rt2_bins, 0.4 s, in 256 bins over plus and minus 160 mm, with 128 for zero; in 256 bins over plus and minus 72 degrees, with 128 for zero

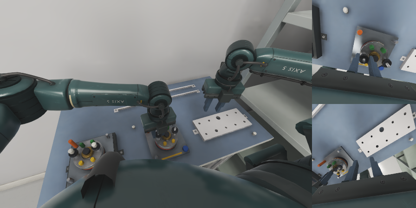R 327 -325 169, 0 1 -100, -36 -93 0, 35. L 330 -109 91, 0 -1 -100, 2 -100 1, 26. Base. Camera 105 -26 530, 64 -21 -74, -32 -95 0

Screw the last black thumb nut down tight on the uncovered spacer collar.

0 128 128 128 128 128 128 175 128 128 128 128 128 49 252 128 128 128
